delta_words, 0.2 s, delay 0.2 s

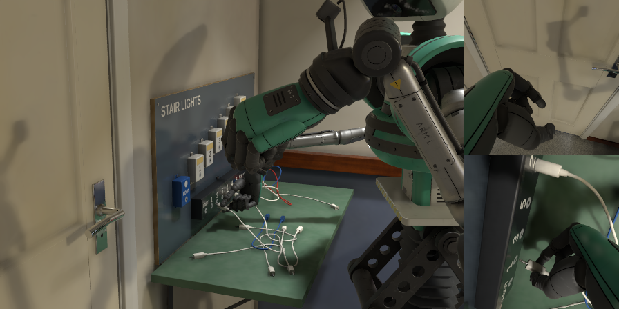R -18 511 1520, -70 43 -57, 15 87 48, 2, tips 15 35 124, 16 59 125, 6 45 65, -10 42 57, -22 41 52. L 27 170 697, -11 81 57, 98 -1 20, 14, tips 15 -26 124, 15 -67 125, 6 -43 74, -10 -41 66, -21 -39 60. Base. Camera 1389, 0 23 97, 100 -1 0

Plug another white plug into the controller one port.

R left 11 down 3 near 1 close 2t501505499i501493498m500500500r500500500l500500500 L right 0 open 1t500499500i500500500m500500500r500500500l500500499 B500500500
